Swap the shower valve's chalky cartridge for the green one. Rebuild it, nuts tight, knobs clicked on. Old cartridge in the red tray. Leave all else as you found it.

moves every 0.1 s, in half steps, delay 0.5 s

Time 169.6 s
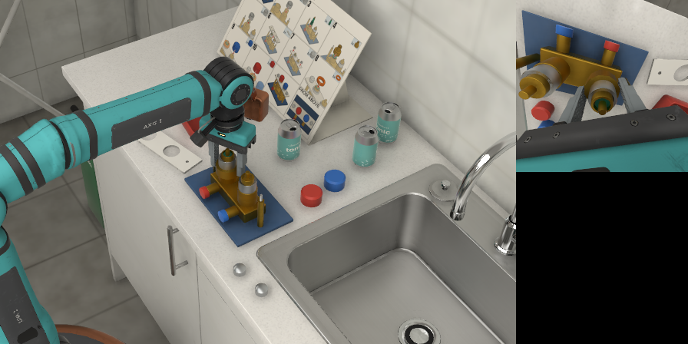C545 R490816571500600500424500565053

R498498498500636500500
R500498498500636500500
R499498498500636500500
R499498498500636500500
R499498499500636500500
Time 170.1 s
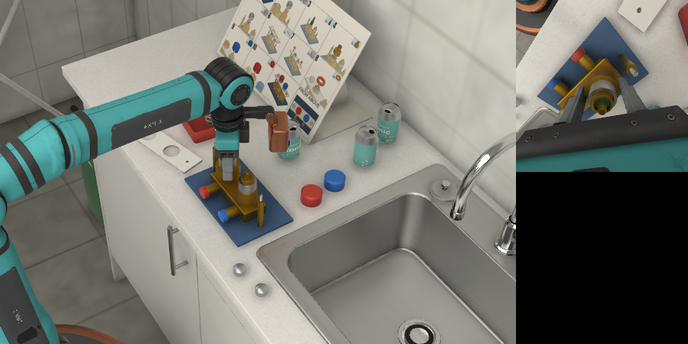C545 R490816572500600501519500598053

R498498499499638502500
R498498499499638502500
R498498498500636502500
R498498498500628502500
R498498499501590502500
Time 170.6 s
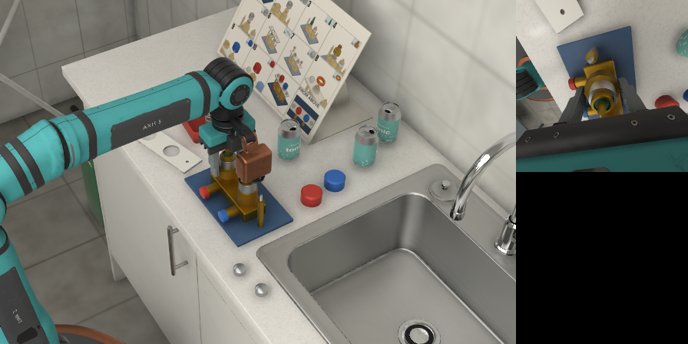C545 R490816572500600501594499533053

R499498498501546502510
R499498498501512502507
hold
hold
hold
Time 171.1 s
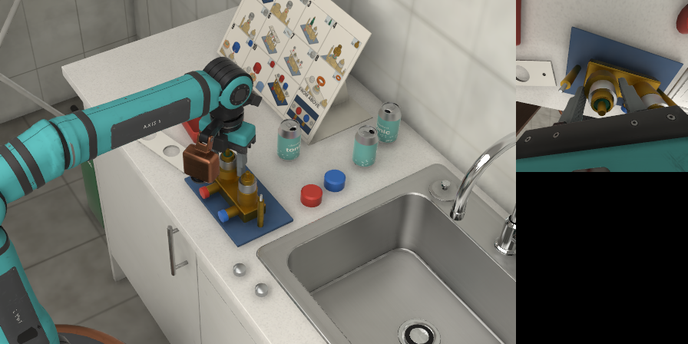C545 R490816572501600500580500440053

hold
R497498500500452500500
R497498500500406500500
R499496498499370498500
R499496498499364498500
R498498499499364498500
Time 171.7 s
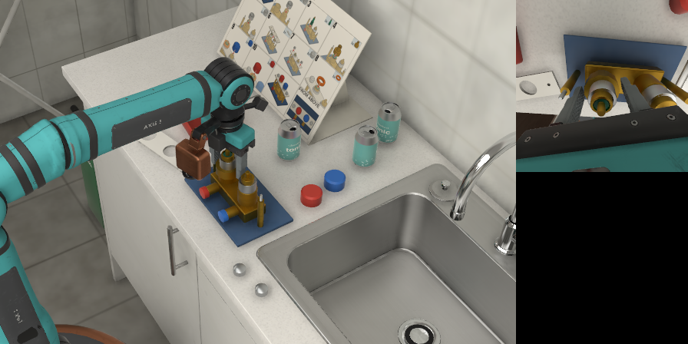C545 R490817571500600500577500436060

R498498498500364500500
R498498498500364500500
R499498497500364500500
R498498499501364498500
R497498500501364499500
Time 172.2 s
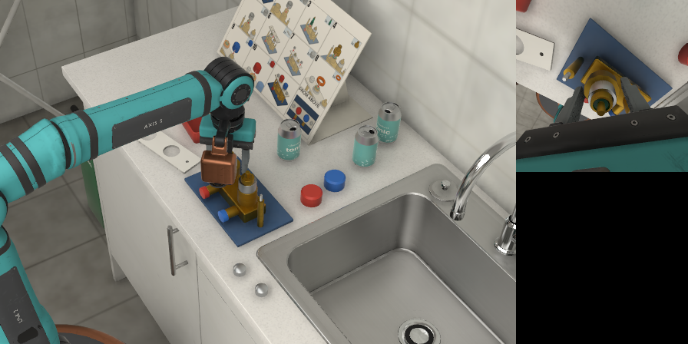C545 R490816572500600500600500506060

R497498499502362499500
R497498499500362500500
R498498498500364500500
R498496498500364500500
R499498498500364500500
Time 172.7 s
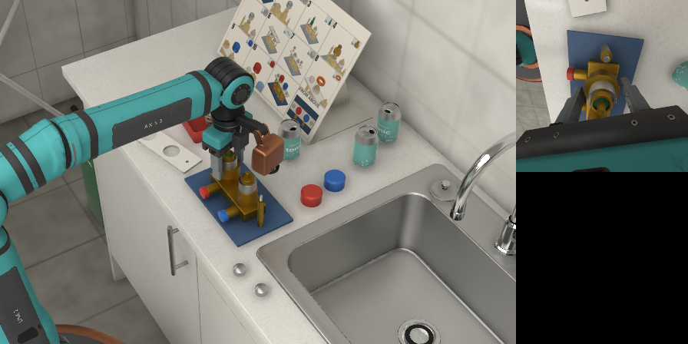C545 R490817572500600500545500589060

R499498497500364500500
R498498499502364501500
R499498498503364500500
R499496498502364499500
R499498498500364500500
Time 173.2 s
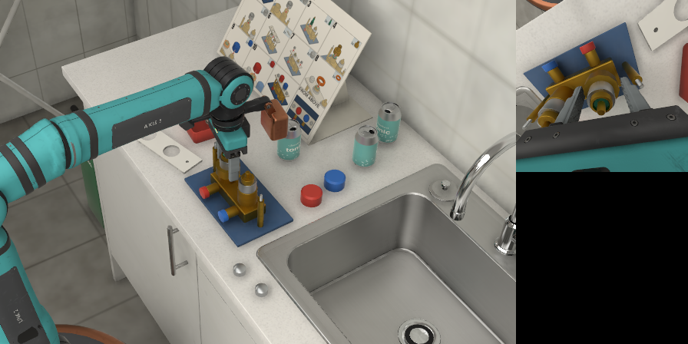C545 R490816572500600500445500583060

R498498498500364500500
R498498500500364500500
R498498499500364500500
R498496499500364500500
R499498499500364500500
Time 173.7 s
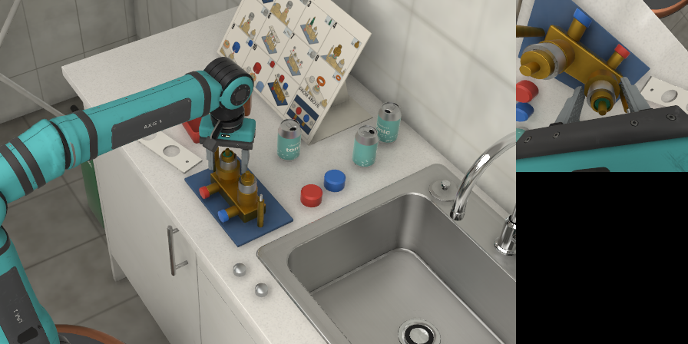C545 R490816572500600500400500494060

R499498498500364500500
R497498499500364500500
R498498498498370500500
R498498498498410500500
R499498498498454499500
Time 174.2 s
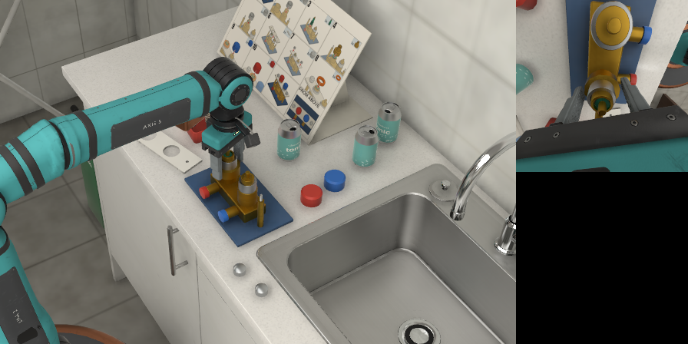C545 R490816572500600500455500411060

hold
R498498499500500500460
R498498499501502498460
R498498499501502498460
R498498499500500500490
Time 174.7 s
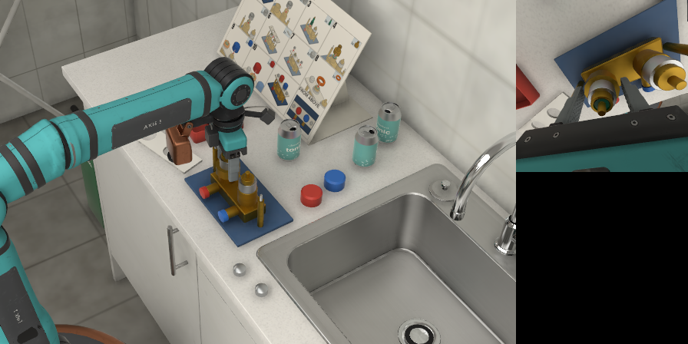C545 R490817571500600500543500410060

R498498499500508500490
R498498499500546500490
R498498499500592500500
R498498499500626500500
R498498500500636500500
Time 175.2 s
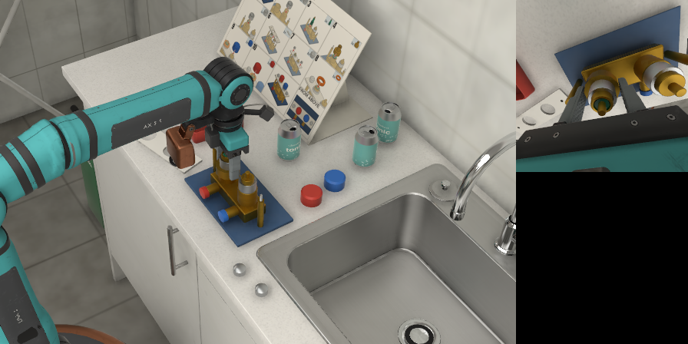C545 R490816571500600500544500410053

R498498498500636500500
R498498498500636500500
R499498498500636500500
R499498498500636500500
R499498499500636500500
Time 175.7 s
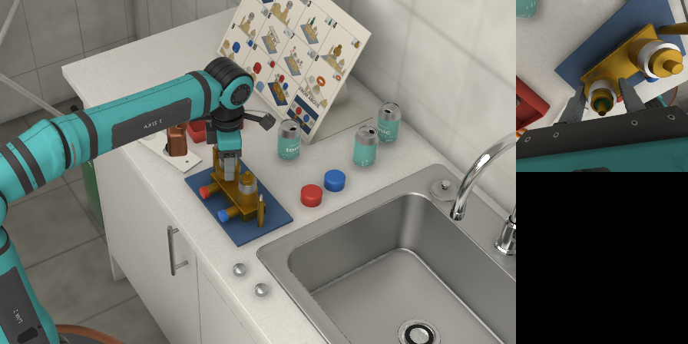C545 R490817571500600500491500400053

R498498499500636500500
R498498499500636500500
R498498500500636500500
R498498498500636498500
R498498499499636498500
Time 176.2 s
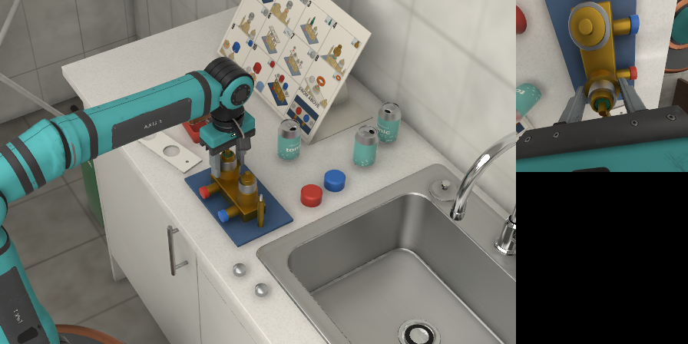C545 R490817571500600500409500457053

R499498498500636500500
R499498498500636500500
R498498499500636500500
R498498499500638500500
R498498500500638500500
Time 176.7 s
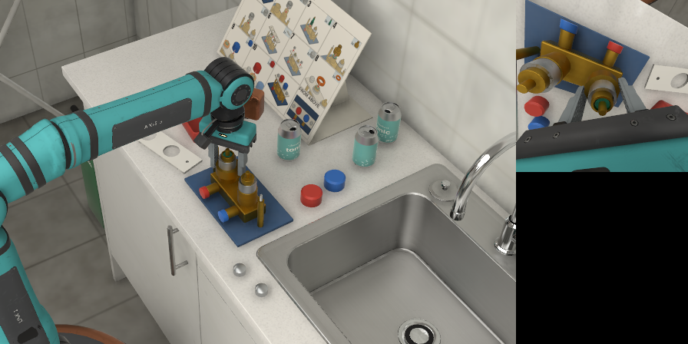C545 R490817571500600500418500557053

R498498498500636500500
R498498498500636500500
R499498498500636500500
R499498498500636500500
R499498499500636500500
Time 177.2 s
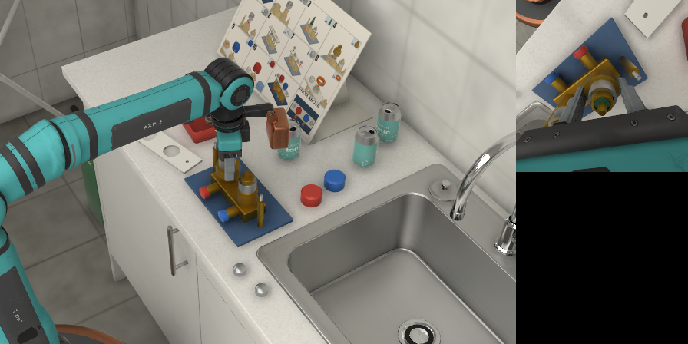C545 R490817571500600500508500600053

R498498499499636502500
R498498499499630502500
R498498500500594502500
R498498498500550500500
R500498498
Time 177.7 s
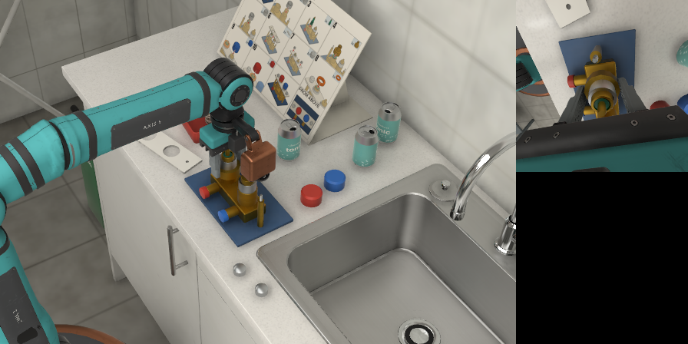C545 R490817571500600501590499543053

hold
hold
R500498498500506500510
hold
hold
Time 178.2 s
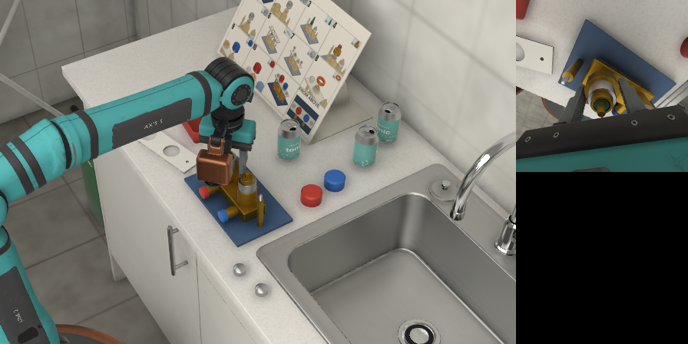C545 R489817572500600500597500475053

hold
R498484499
R498458499
R498430499
R498410499
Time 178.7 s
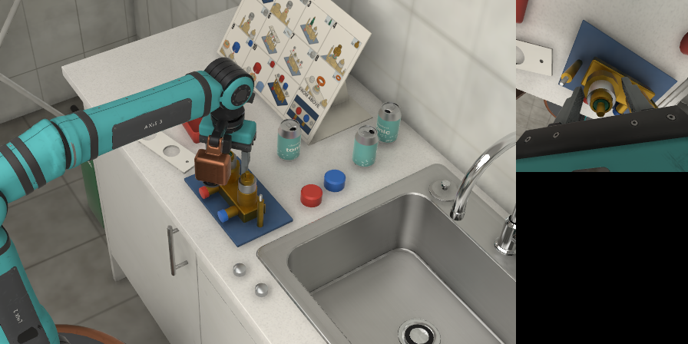C545 R490817571500600500596500473063

R486410510500496500509
R465422531500488500500
R437458555500468500500
R412498575500442500500
R401534584502422500500
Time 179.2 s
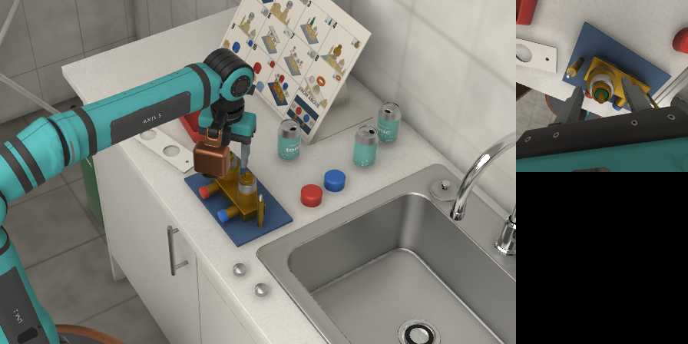C545 R490807571500600500596500473063

R397556588502412500500
R401566587502408500500
R402574584500408500500
R408578579500412500500
R413580574502424501500
